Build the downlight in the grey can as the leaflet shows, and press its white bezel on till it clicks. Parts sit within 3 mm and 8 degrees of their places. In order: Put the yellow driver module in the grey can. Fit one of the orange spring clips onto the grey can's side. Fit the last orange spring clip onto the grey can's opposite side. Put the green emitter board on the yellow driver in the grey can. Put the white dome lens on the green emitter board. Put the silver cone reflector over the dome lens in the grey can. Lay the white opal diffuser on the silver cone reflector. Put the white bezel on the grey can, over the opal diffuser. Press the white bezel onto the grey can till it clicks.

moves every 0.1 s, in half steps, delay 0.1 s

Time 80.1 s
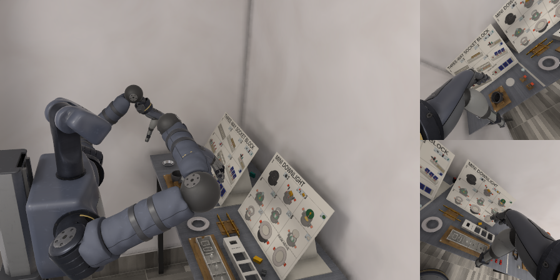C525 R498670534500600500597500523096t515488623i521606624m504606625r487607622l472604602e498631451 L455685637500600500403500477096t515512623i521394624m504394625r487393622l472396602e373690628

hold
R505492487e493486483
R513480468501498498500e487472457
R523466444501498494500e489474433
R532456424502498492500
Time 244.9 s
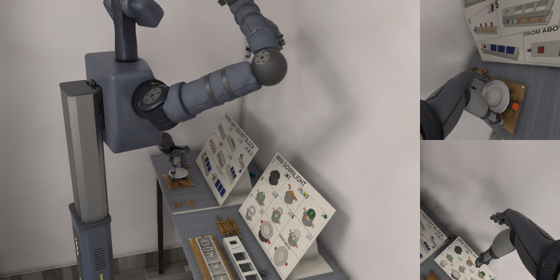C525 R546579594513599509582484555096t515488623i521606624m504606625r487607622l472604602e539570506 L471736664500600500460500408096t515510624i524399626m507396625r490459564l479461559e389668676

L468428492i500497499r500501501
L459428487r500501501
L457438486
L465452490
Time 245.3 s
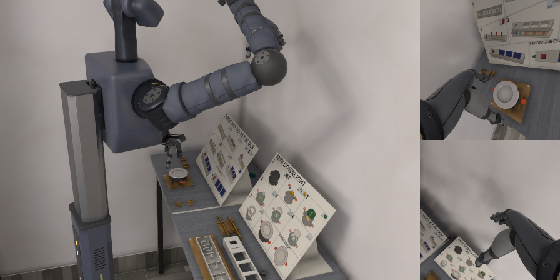C525 R546579594513599509582484555096t515488623i521606624m504606625r487607622l472604602e539570506 L464721662500600500460500408096t515510624i523399626m507396625r490460566l479461559e384661681

L476468494500500500500
L487482495
L495492497
L498498499
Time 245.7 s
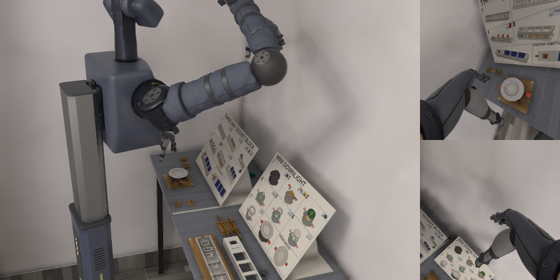C525 R546579594513599509582484555096t515488623i521606624m504606625r487607622l472604602e539570506 L459715661500600500460500408096t515510624i523399626m507396625r490460566l479461559e382658682

hold
hold
hold
hold
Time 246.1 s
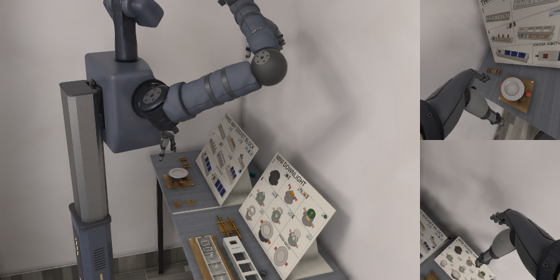C525 R546579594513599509582484555096t515488623i521606624m504606625r487607622l472604602e539570506 L459715661500600500460500408096t515510624i523399626m507396625r490460566l479461559e381658682

hold
hold
hold
hold
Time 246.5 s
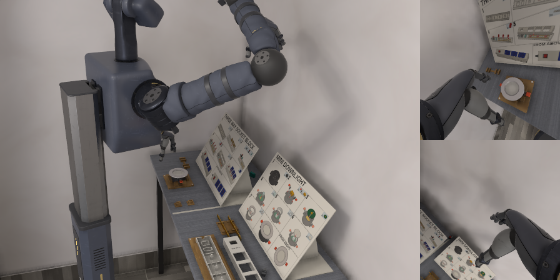C525 R546579594513599509582484555096t515488623i521606624m504606625r487607622l472604602e539570506 L459715661500600500460500408096t515510624i523399626m507396625r490460566l479461559e381658682

done
